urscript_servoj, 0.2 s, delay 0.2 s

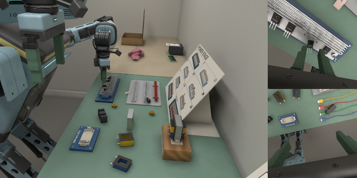R joints 34 126 30 105 -44 107 -149, 339 -381 344, 0 0 -100, 0 -100 0, 110. L joints 136 50 -96 138 -79 86 -71, 344 180 74, 0 -1 -100, 36 -93 1, 28. Torso joints 362. Base. Camera 557 -830 523, -5 90 -44, 100 7 5
servoj([0.5999, 2.1928, 0.5249, 1.8405, -0.7709, 1.8706, -2.5933]) # right
rq_move(0) # right
servoj([2.3740, 0.8667, -1.6741, 2.4114, -1.3739, 1.5039, -1.2421]) # left
rq_move(191) # left
set_torso([0.362])
set_base([0.000, 0.000, 0.0000])

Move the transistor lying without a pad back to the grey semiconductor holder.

servoj([0.5997, 2.1932, 0.5250, 1.8415, -0.7710, 1.8702, -2.5925]) # right
servoj([2.3642, 0.8863, -1.6920, 2.4212, -1.3889, 1.4964, -1.1971]) # left
set_base([0.000, 0.000, -0.0002])
